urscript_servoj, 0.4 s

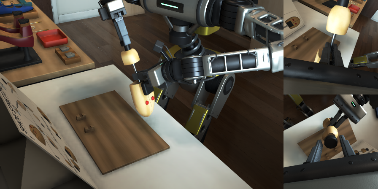R joints 109 27 -84 106 -64 75 -67, 364 25 1030, -3 40 -91, 53 78 33, 46. L joints 93 68 -108 125 144 -27 109, 360 73 925, 8 -91 -41, -100 -9 0, 7. Torso joints 323. Base. Camera 1029 693 1418, -63 -57 -53, -67 74 0
servoj([1.9088, 0.4627, -1.4712, 1.8419, -1.1196, 1.3169, -1.1690]) # right
rq_move(149) # right
servoj([1.6191, 1.1845, -1.8804, 2.1904, 2.5201, -0.4788, 1.8995]) # left
rq_move(239) # left
set_torso([0.323])
set_base([0.000, 0.000, 0.0000])

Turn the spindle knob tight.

servoj([1.9089, 0.4604, -1.4696, 1.8429, -1.1258, 1.3208, -1.1902]) # right
rq_move(255) # right
servoj([1.6193, 1.1857, -1.8794, 2.1913, 2.5212, -0.4795, 1.8990]) # left
rq_move(254) # left
